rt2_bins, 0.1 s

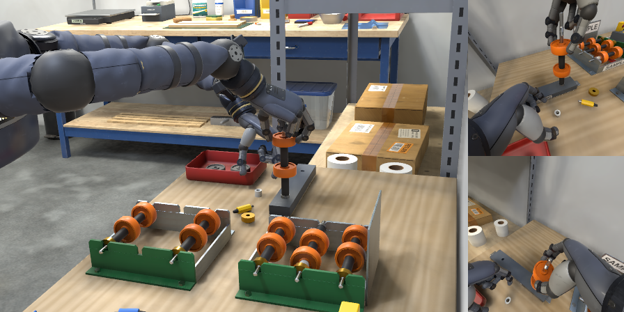R 682 69 161, -2 38 -92, 100 7 1, 41, tips 15 15 124, 24 70 126, 7 72 125, -10 43 56, -22 42 51. L 612 155 49, -8 -45 -89, -99 17 1, 38, tips 15 -10 124, 15 -83 126, 6 -44 74, -10 -40 66, -22 -39 59. Base. Camera 805 -1069 523, -19 92 -33, 98 18 -4

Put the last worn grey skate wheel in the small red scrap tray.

0 128 128 128 128 128 128 187 128 128 128 128 128 128 128 128 128 128 128 128 128 128 128 129 128 128 128 127 126 153 128 128 128 128 128 128 128 128 128 128 128 128 128 128 128 128 128 128
